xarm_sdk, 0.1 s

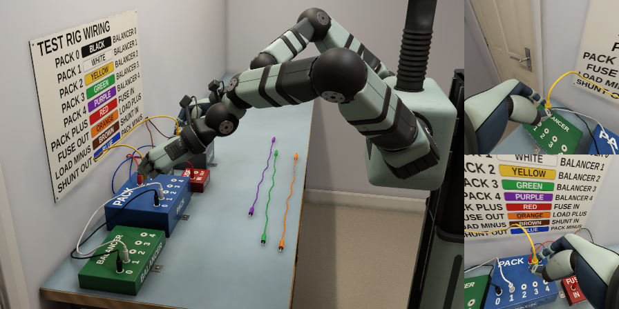R 615 71 239, 41 57 -71, 82 -58 0, 2, tips 12 29 104, 13 49 106, 5 37 54, -8 36 48. L 620 306 239, 64 -32 -70, -43 -90 2, 0, tips 12 -31 105, 13 -51 106, 6 -37 55, -9 -35 49. Base. Camera 265 1182 678, 17 -90 -40, -98 -19 1
right.set_servo_cartesian([614.6, 71.3, 238.9, 179.9, -44.6, 54.8])
right.set_gripper_position(17)
right.move_thumb(12.5, 28.8, 104.3)
right.move_index(13.2, 48.9, 105.8)
right.move_middle(5.4, 37.0, 54.4)
right.move_ring(-8.4, 35.6, 48.2)
left.set_servo_cartesian([620.2, 305.7, 238.9, 178.7, -45.6, -24.6])
left.set_gripper_position(4)
left.move_thumb(12.3, -31.0, 104.7)
left.move_index(13.0, -51.0, 105.7)
left.move_middle(5.6, -36.9, 54.9)
left.move_ring(-8.7, -34.7, 49.5)
base.move(0.0, 0.0, 0.0)

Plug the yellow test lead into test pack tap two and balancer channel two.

right.set_servo_cartesian([614.3, 69.7, 239.2, 180.0, -44.8, 54.7])
right.set_gripper_position(0)
right.move_thumb(13.4, 35.4, 102.3)
right.move_index(14.2, 41.5, 103.5)
right.move_middle(5.4, 36.9, 54.3)
right.move_ring(-8.4, 35.9, 47.9)
left.set_servo_cartesian([619.9, 304.0, 239.6, 179.0, -45.5, -24.8])
left.set_gripper_position(3)
left.move_thumb(13.4, -38.4, 102.3)
left.move_index(14.1, -44.3, 103.4)
left.move_middle(5.5, -36.9, 54.7)
left.move_ring(-8.7, -34.8, 49.4)
base.move(0.3, 26.4, 0.0)
